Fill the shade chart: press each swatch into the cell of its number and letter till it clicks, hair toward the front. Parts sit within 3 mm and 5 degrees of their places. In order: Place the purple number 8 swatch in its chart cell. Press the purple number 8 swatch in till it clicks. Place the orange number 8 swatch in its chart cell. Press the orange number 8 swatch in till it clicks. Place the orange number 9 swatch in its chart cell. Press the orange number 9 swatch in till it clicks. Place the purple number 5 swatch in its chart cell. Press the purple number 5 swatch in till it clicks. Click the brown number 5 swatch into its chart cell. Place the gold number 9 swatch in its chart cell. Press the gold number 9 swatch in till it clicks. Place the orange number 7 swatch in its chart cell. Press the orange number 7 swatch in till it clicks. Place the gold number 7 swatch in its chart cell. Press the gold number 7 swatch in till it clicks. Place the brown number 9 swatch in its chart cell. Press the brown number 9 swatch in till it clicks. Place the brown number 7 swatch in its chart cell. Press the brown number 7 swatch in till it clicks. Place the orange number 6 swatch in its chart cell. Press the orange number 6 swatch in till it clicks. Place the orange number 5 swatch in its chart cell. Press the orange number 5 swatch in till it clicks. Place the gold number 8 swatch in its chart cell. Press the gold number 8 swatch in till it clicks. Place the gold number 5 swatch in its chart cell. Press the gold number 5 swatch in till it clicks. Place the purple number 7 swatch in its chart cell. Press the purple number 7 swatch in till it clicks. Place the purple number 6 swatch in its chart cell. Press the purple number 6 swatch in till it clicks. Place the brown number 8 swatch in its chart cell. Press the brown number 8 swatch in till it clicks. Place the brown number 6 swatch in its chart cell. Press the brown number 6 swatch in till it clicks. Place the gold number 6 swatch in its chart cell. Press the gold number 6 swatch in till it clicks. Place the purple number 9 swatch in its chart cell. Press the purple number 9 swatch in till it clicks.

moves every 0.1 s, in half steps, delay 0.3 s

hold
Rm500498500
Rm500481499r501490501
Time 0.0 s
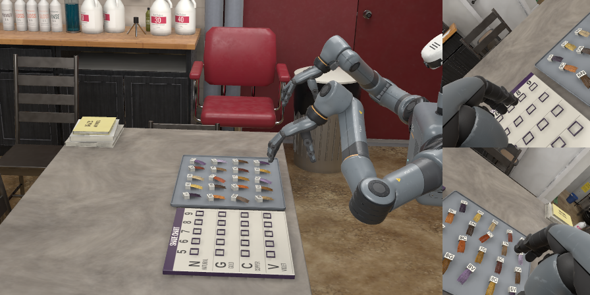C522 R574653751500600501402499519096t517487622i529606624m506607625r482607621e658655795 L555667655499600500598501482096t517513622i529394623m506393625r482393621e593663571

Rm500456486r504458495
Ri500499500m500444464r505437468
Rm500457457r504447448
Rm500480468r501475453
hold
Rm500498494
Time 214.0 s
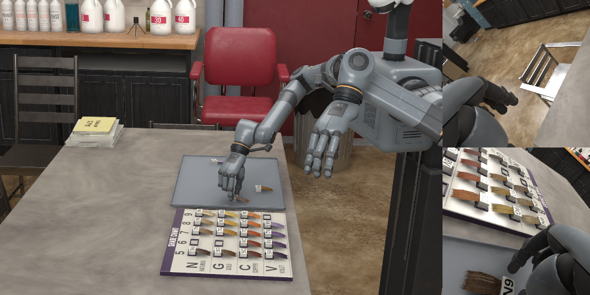C522 R514722708498600497445497417013t517526624i525567625m506544575r487540567e582645794 L558630550499600499555501584096t517513622i529394623m506393625r482393621e651625553

Rt501511497i499489496
Rm500500497r500500497
Rt502511498i499489497m500500497r500500497
R500498500m500500497r500500497
R499486497m500500497r500500497
R497470490t502511497m500500497r500500497
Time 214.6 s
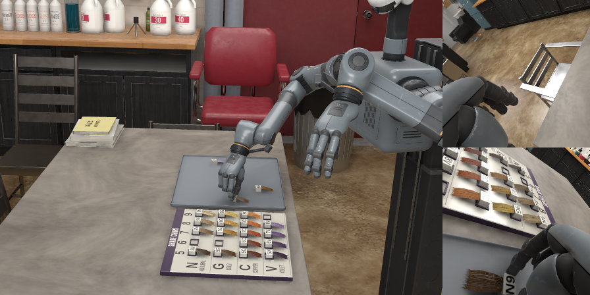C522 R514723708498600497445497417010t516528623i525565625m506544571r487540563e582645794 L558630550499600499555501584096t517513622i529394623m506393625r482393621e651625553

R491458476500498500500
R484452456m500500497r500501498
R474454434500496500500
R470460417500496500500
R467470408500494500500m500501498r500501499
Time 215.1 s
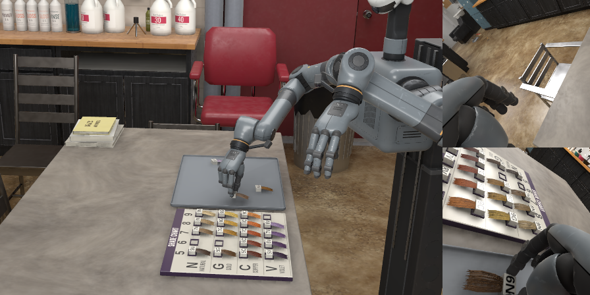C522 R512714703498600497445497416010t516528623i525565625m506544567r487540559e579644793 L558630551499600499555501584096t517513622i529394623m506393625r482393621e651625553

R465476405500492500500
R465482405500492500500
R465486405499492502500r500501499
R463492405499490502500
R463494405499490502500
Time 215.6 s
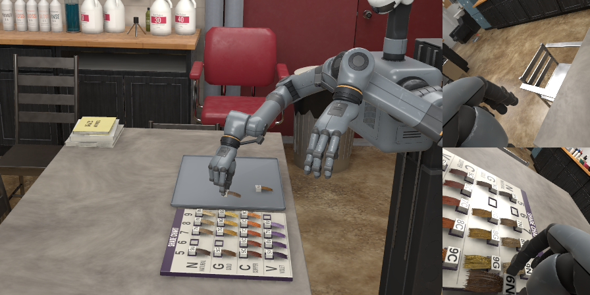C522 R504707681499600497450497414010t516528623i525565625m506545564r487542557e563653777 L558630550499600499555501584096t517513622i529394623m506393625r482393621e651625553

R463498405499492502500
R465500405499492502500
R465504405499492502500e462490404
R465508407499492502500
R466510416499492502500
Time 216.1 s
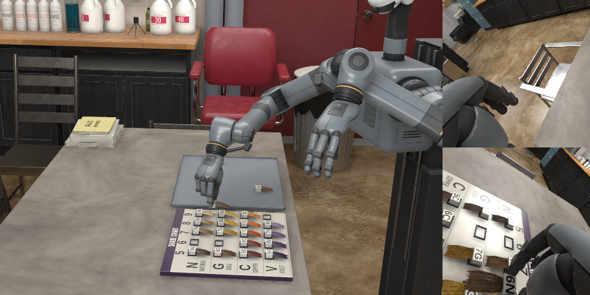C522 R493705652499600497458497409010t516528623i525565625m506545564r486543556e549656753 L558630550499600499555501584096t517513622i529394623m506393625r482393621e651625553

R470514428499492502500
R477516445499494502500t503510498
R483518462497496501500
R490516480
R495512490499498502500
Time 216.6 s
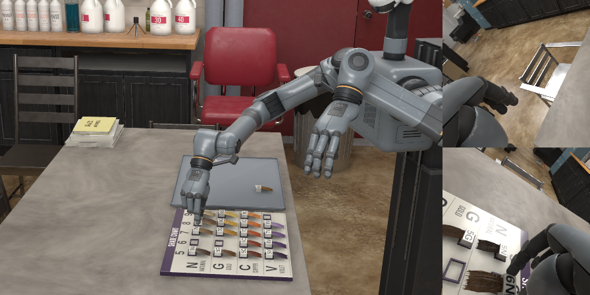C522 R486708632499600498465497406010t516528623i525565625m506545564r486543556e544652728 L558630550499600499555501584096t517513622i529394623m506393625r482393621e651625553

hold
hold
hold
R499518504500504500500
R500534506500508500500
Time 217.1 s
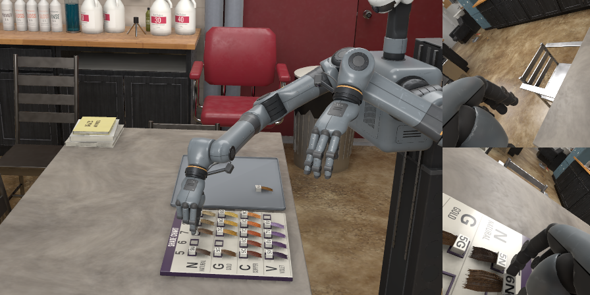C522 R484711627499600497467497406011t517528623i525565625m506545564r486543556e544652723 L558630550499600499555501584096t517513622i529394623m506393625r482393621e651625553

R502536505
R501526503
R500520500
R500514500t502508498i499492498
Rt501503499i500497499
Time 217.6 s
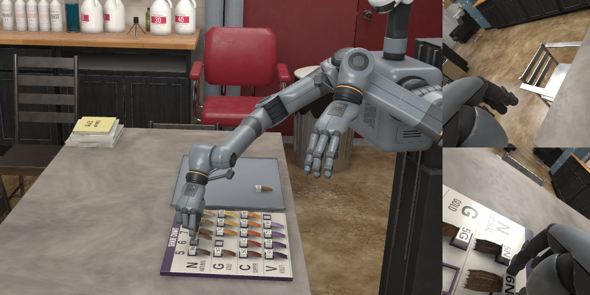C522 R484718628499600497464497407011t517528623i525565625m506545564r486543556e546655722 L558630550499600499555501584096t517513622i529394623m506393625r482393621e651625553

R500504500t500499500i500501500
R500500500t500499500i500502500
R500494500t500498500i500502500
R500482500t500498500i500502500
R499474497t500494500i500505500m500500502r500499502
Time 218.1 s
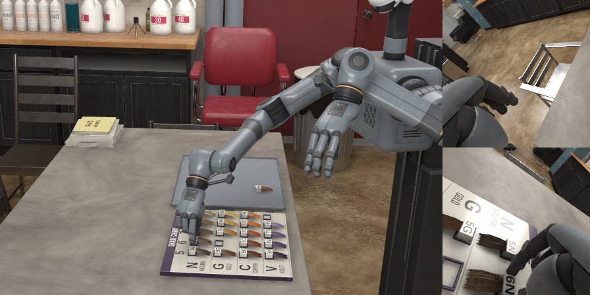C522 R484720629499600497464497407013t516526623i525566625m506545564r486543556e546655722 L558630551499600499555501584096t517513622i529394623m506393625r482393621e651625553

R489480477i500506500m500499505r500499505
R481492457500502500500m500498507r500498506
R485502463m500499507r500498506
R493510483m500500506r500499505
R497516497r500500504
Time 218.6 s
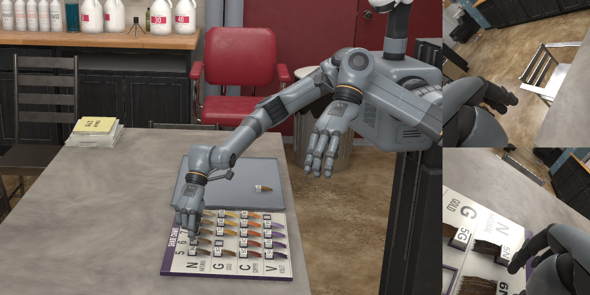C522 R482716625499600497464497407021t516521624i526572625m506544567r487542560e545652716 L558630551499600499555501584096t517513622i529394623m506393625r482393621e651625553

R497520501
R497528503t501501500m500500501
R497536501
R497536501
hold
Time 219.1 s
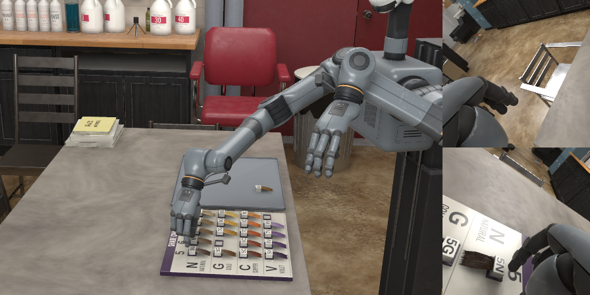C522 R481717621499600497463497407022t516519623i526573625m506544574r487540566e546651710 L559629551499600499555501584096t517513622i529394623m506393625r482393621e651625553

hold
R501520504t500503501
R501504504
R501484503
R502464505t500502500
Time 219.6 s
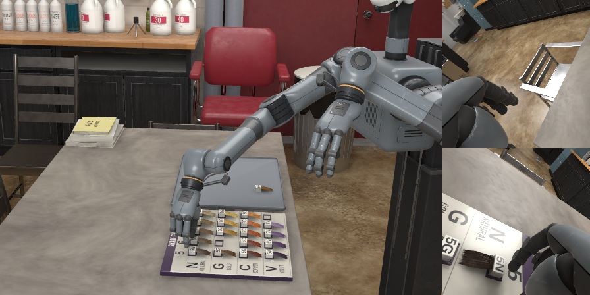C522 R481718621499600499463499407023t517519623i526573625m506544575r487540566e546650709 L559630551499600499555501584096t517513622i529394623m506393625r482393621e651625553

R514454522t500500499e484498558
R524458540t500499500
R533470562498498499500
R541480578t500499500
R546486588
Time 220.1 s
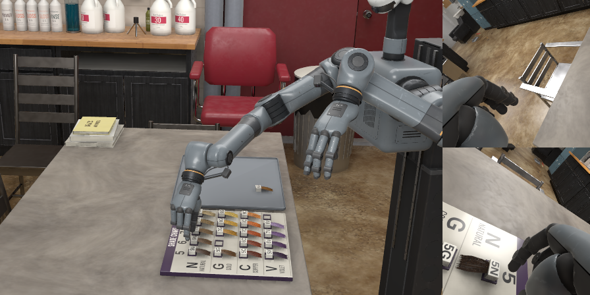C522 R483709626498600497463497407021t517520623i526573625m506544575r487540566e544651722 L558630550499600499555501584096t517513622i529394623m506393625r482393621e651625553

R549488591501498498500
R550490594
R548492593501496498500
R548496593
R548496593501496498500
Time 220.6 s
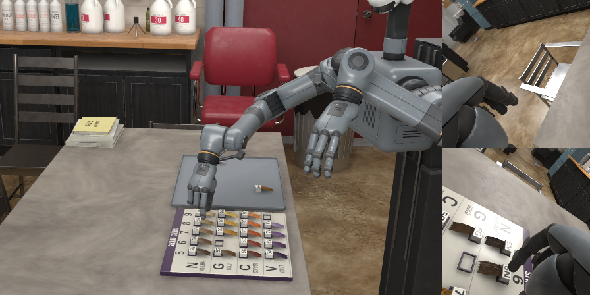C522 R495704649498600497464496407022t517520623i526573625m506544575r487540566e548655751 L558630550499600499555501584096t517513622i529394623m506393625r482393621e651625553

R548498593501496498500
R548498593501496498500
R548500593501494498500
R545502594
R545502594501496498500
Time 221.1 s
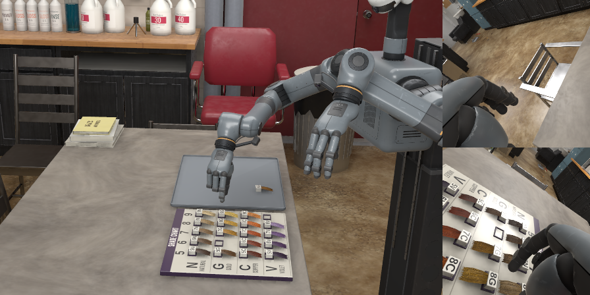C522 R507703671498600496467496406022t517519623i526573625m506544575r487540566e561650776 L558630550499600499555501584096t517513622i529394623m506393625r482393621e651625553

R547502595501496498500
R546504592501496498500
R546506592501496498500
R546508592501496498500
R544508592
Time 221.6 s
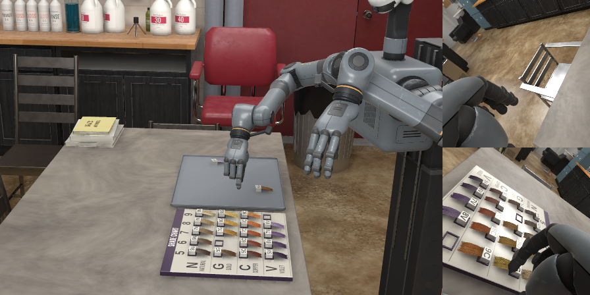C522 R520703697498600497471496404022t517519623i526573625m506544575r487540566e577634795 L558630551499600499555501584096t517513622i529394623m506393625r482393621e651625553

R539510583500498500500
R534512571
R527512556501498498500
R520512541
R512512525
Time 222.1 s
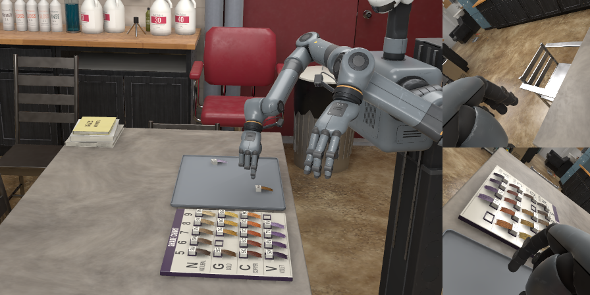C522 R532706720498600496474496403022t517519623i526573625m506544575r487540566e588608801 L558630551499600499555501584096t517513622i529394623m506393625r482393621e651625553

R505512515502498501500
hold
R501502503
R502500501
hold
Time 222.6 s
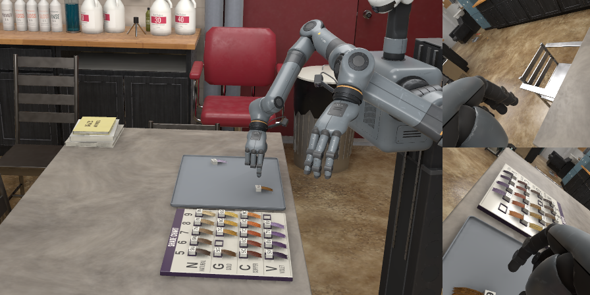C522 R536709728498600497476496403022t517519623i526573625m506544575r487540566e589604800 L558630550499600499555501584096t517513622i529394623m506393625r482393621e651625553

R500504500
R498522495500492500500
R496540492500486500500
R498546493498488499500e492556506
R499542497
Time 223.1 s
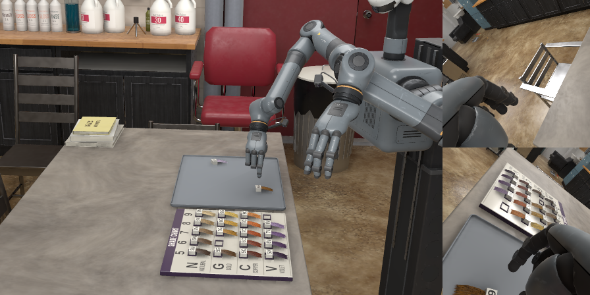C522 R536710728499600497477497403022t517519623i526573625m506544575r487540566e589607801 L558630550499600499555501584096t517513622i529394623m506393625r482393621e651625553

R500534500
R502526501t500503500i500498500
R502516501t500508500i499492500
R500510500t500512500i499489500
Rt500511500i499489500
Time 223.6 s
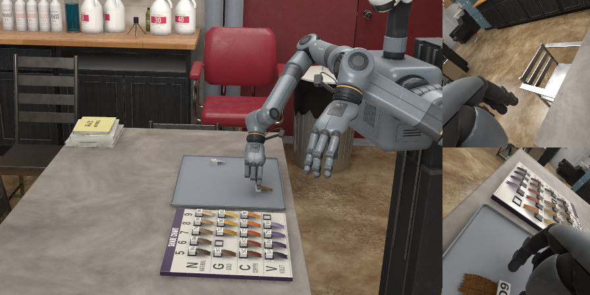C522 R536721727499600496483496401022t517520623i526573625m506544575r487540566e588618801 L558630551499600499555501584096t517513622i529394623m506393625r482393621e651625553

Rt500502499i500498499
R500500500t501505498i500494497m500500498r500500498
Rt501509497i499490496m500500497r500500497
Rt501510497
Rt501511498m500500497r500500497
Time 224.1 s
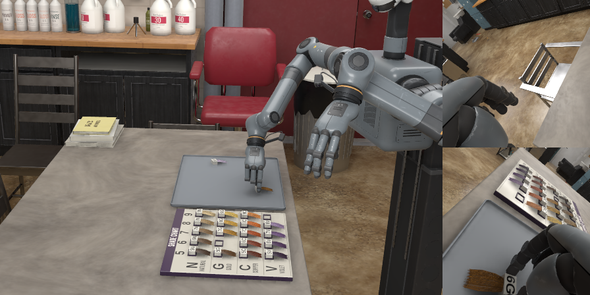C522 R536723727499600496483496401011t516527623i525565625m506544574r487540566e588620801 L558630550499600499555501584096t517513622i529394623m506393625r482393621e651625553

R500498500t502510498m500500497r500500497
R499484496i499490497m500500497
R496470488m500500497r500500497
R490460469
R482454447m500500497r500501497
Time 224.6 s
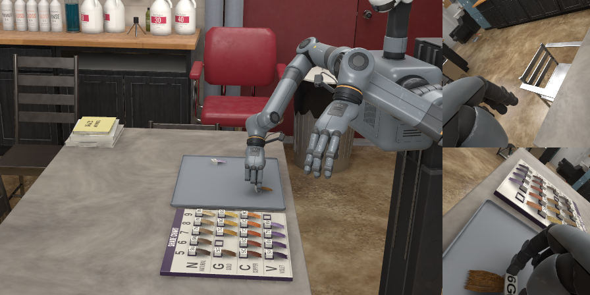C522 R536721727499600496483496401010t516528623i525565624m506544569r487541561e588619801 L558630551499600499555501584096t517513622i529394623m506393625r482393621e651625553

R476456424501502498500
R469462407m500500497r500501498
R465472399500502500500
R466478397499504502500
R467484395499504502500t503510497m500501499r500501499
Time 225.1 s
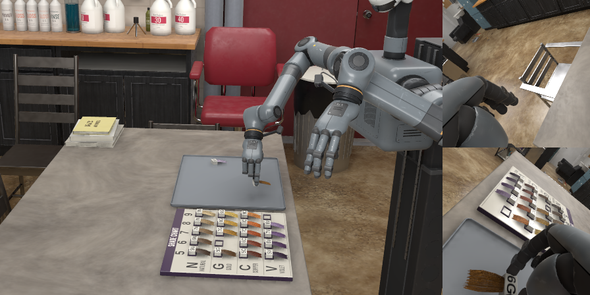C522 R531711713500600497482497402010t516528623i525565624m506544566r487541558e583624799 L558630550499600499555501584096t517513622i529394623m506393625r482393621e651625553

R467486395500504500500
R465490395500506500500
R465494395499506502500
R467496395499506502500
R466498397499506502500
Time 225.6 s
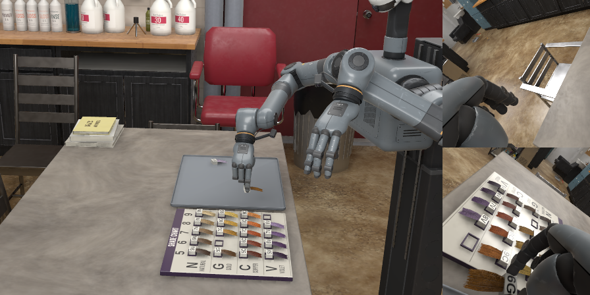C522 R522706685500600497478497402010t516528623i525565624m506545564r486543556e568646785 L558630551499600499555501584096t517513622i529394623m506393625r482393621e651625553

R464500396499506502500e449532410
R464504396499506502500e452524407
R464506396499506502500
R465508399497506501500
R468512408
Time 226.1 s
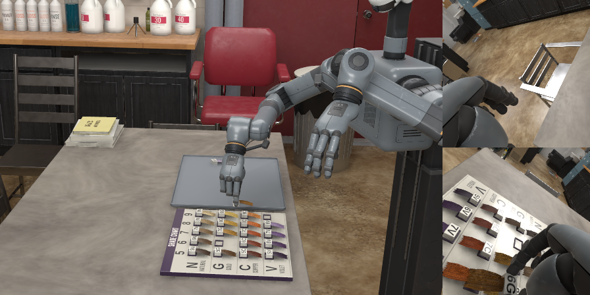C522 R511706654499600497472497404010t517528623i525565624m506545564r486543556e554657760 L558630550500600499555501584096t517513622i529394623m506393625r482393621e651625553

R472516422499504502500
R476516441499504502500
R483516458499504502500
R490516475
R496514488
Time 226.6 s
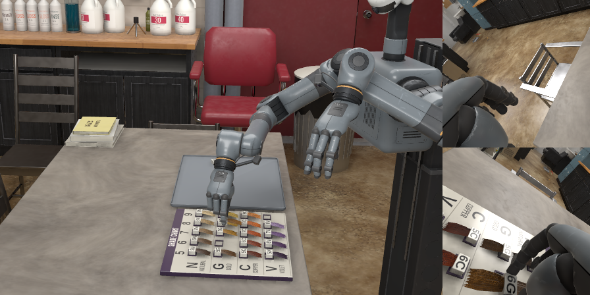C522 R503709630499600497468497405010t517528623i525565624m506545564r486543556e548659736 L558630550499600499555501584096t517513622i529394623m506393625r482393621e651625553

hold
hold
R499500502
hold
R499502502498502499500
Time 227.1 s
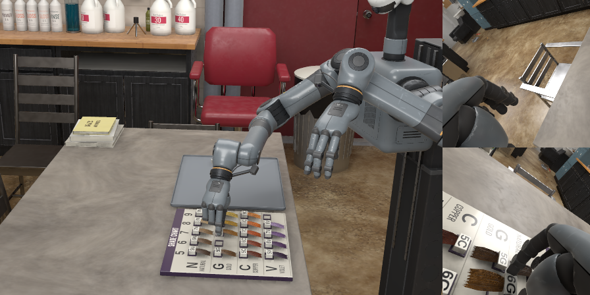C522 R502712627498600497467497406010t517528623i525565624m506545564r486543556e548659732 L558630550499600499555501584096t517513622i529394623m506393625r482393621e651625553

R499518504498506499500
R499532504500508500500
R501534503
R499528502
R500520500
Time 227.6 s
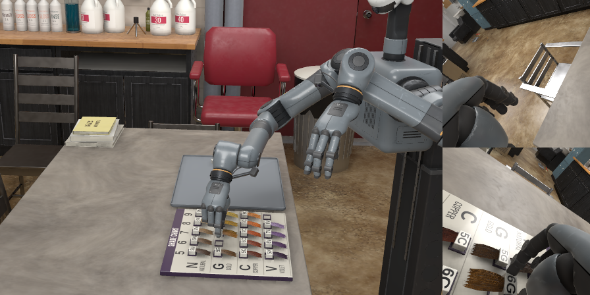C522 R501715627499600497464496407010t517528623i525565624m506545564r486543556e549661732 L558630550499600499555501584096t517513622i529394623m506393625r482393621e651625553

R500512500t502507499i499492498
R502506501t501503500i500498500
R500504500t500501500i500501500
R500502500t500499500i500502500
R500496500t500499500i500502500
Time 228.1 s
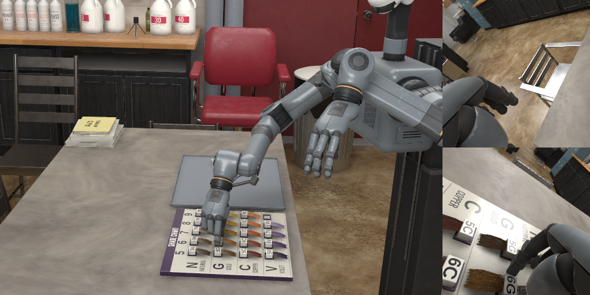C522 R501720627498600497463496407012t516527623i525565624m506545564r486543556e550663731 L558630551499600499555501584096t517513622i529394623m506393625r482393621e651625553

R500482500t500498500i500503500
R499470496t500495500i500505500m500500502r500499502
R490476475t500494500i500505500m500499506r500499505
R480492459500502500500m500500506r500497506
R485504465i500502500m500500506r500498506
R491512482m500500506r500499505
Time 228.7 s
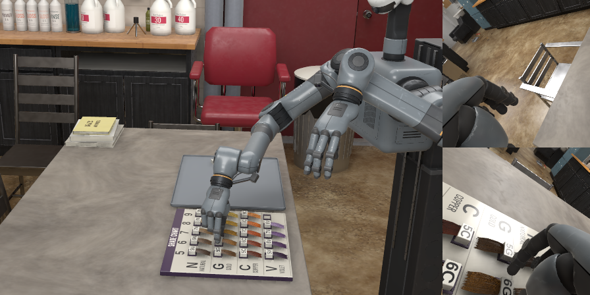C522 R500716625499600497463496407019t516522623i526570624m506544566r487542558e549661729 L558630551499600499555501584096t517513622i529394623m506393625r482393621e651625553

R495516496r500500504
R497520503
R499530504t500501500m500500501
R497536501
R497538503t500501501
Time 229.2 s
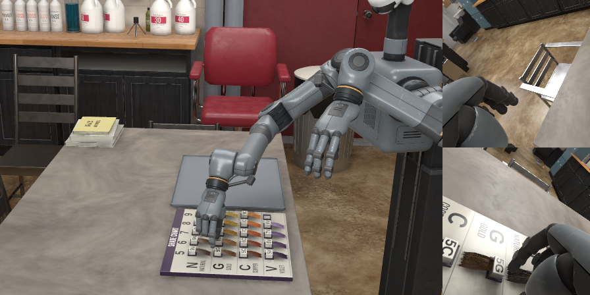C522 R498717620499600497463496407023t517519623i526572624m506544574r487540566e549660723 L558630551499600499555501584096t517513622i529394623m506393625r482393621e651625553

Rt500502501i500501500
Rt500503501
Rt500504501
R498534506
R500522506
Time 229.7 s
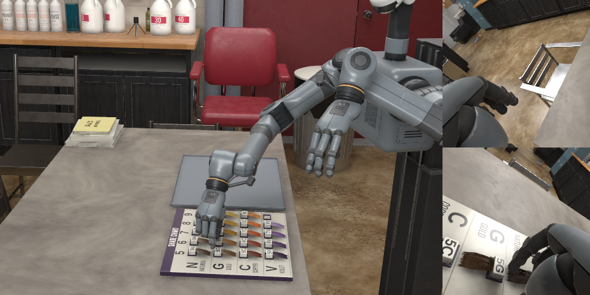C522 R498717620499600498463497407025t517518623i526573624m506544574r487540566e549659721 L559630551499600499555501584096t517513622i529394623m506393625r482393621e651625553

R500506506t501504500
R499486504e495496520
R501464504
R503444516t500499500
R503438535
R501434553
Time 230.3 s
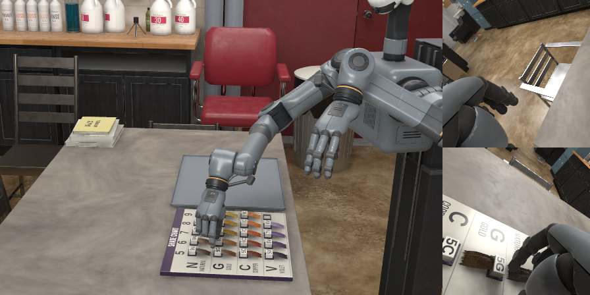C522 R498715620499600498463497407021t517521624i526573624m506544574r487540566e547658724 L557630550500600499555501584096t517513622i529394623m506393625r482393621e651625553

R498436565t500499500
R498450561
R500468549
R501484528
hold
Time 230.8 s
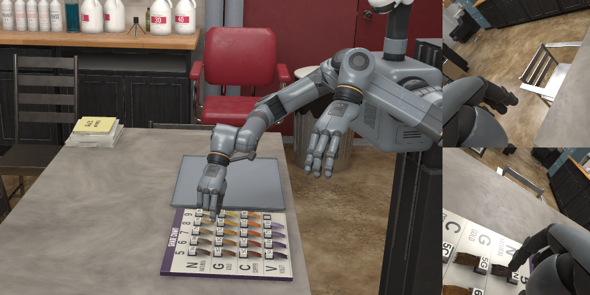C522 R498698633498600496462496407022t517520624i526573624m506544574r487540566e546655739 L558630550499600499555501584096t517513622i529394623m506393625r482393621e651625553

hold
hold
hold
R495504509502500501500
R481510529506500500500
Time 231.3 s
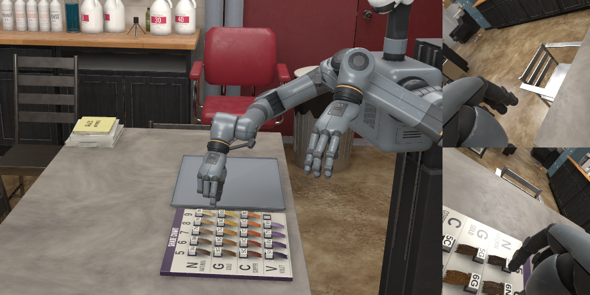C522 R498695637498600497463496407022t517520624i526573624m506544574r487540566e546654743 L558630550499600499555501584096t517513622i529394623m506393625r482393621e651625553

R464520561511498500500e503496522
R448528594516498497500e508498532
R439536627520498496500e509498541
R435538655523494495500e512494551
R439538682524490491500e516490557
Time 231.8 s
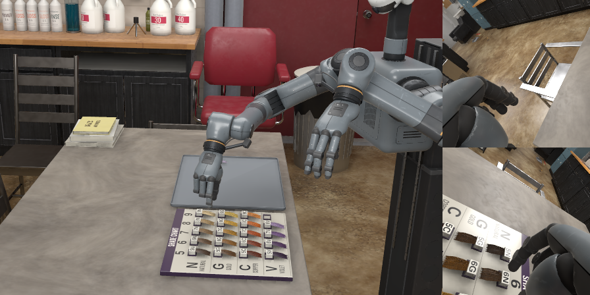C522 R491699650499600504463504407022t517520624i526573624m506544574r487540566e546654747 L558630550499600499555501584096t517513622i529394623m506393625r482393621e651625553

R448532704521488488500e521486562
R462524718517486487500e525484568
R481514724512482485500e527480569
R500504725505478485500e531478568
R517496718496476486500
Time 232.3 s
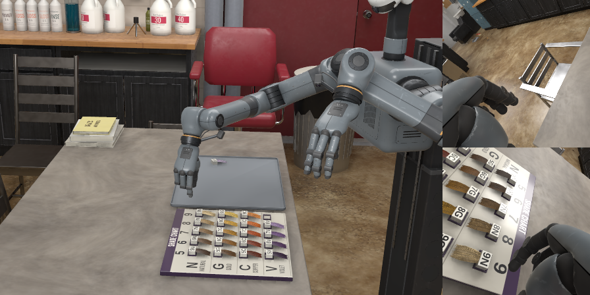C522 R477708702506597524474524407022t517520624i526573624m506544574r487540566e552651763 L558630550499600499555501584096t517513622i529394623m506393625r482393621e651625553

R533490702489476488500
R546484683482478492500
R551478662477478498500
R551472639475480504500e540468548
R547468614477484507500e535468540
